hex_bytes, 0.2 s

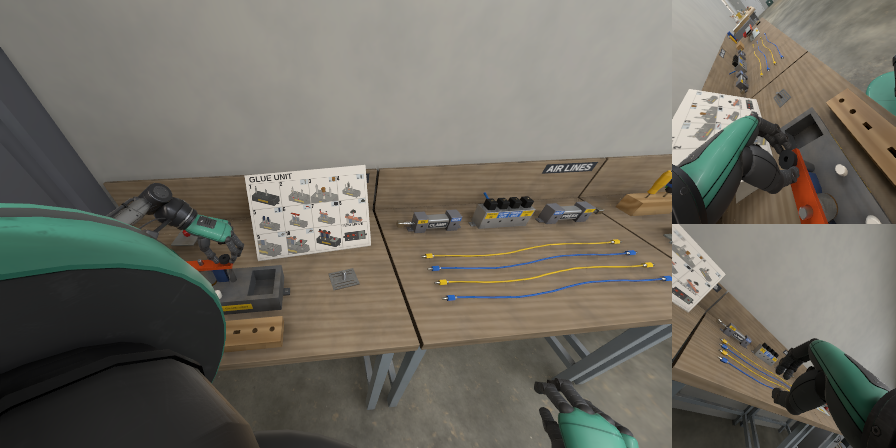R 344 483 118, 31 71 64, 12 -69 71, 19, tips 15 30 124, 24 64 125, 6 64 125, -10 40 66, -22 39 59. L -307 505 458, -1 100 0, -99 -1 -14, 26, tips 18 -24 125, 24 -64 125, 6 -67 124, -9 -40 61, -21 -39 54. Base. Head 34 40. Camera 667, 0 64 77, 100 0 0

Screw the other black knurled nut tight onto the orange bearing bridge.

800800800800800800CB48008008008008008008008008008008008008008008007FF7F78067FC8042DDB3C8038157F87FF7D18008007EA7FF800800800800800800800800800800800
